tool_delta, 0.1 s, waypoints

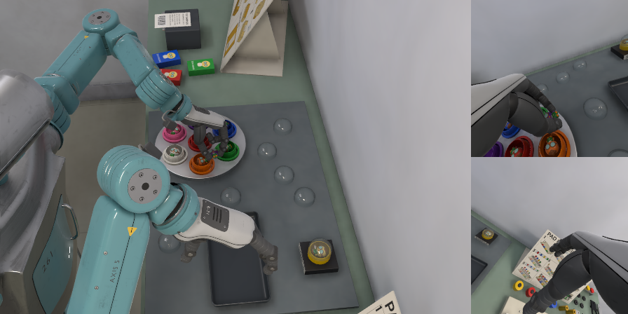R -14 666 393, 0 100 0, 100 0 -7, 96, tips 15 -12 123, 21 106 124, 4 106 125. L -54 958 859, 13 95 -29, -92 0 -39, 5, tips 15 -31 124, 16 -60 125, 6 -43 71. Base. Camera 1896, 0 75 66, 100 0 0

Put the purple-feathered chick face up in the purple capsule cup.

R500499499500500500500 L445493485498508505495t500496500i500503499m500500500 B500501500
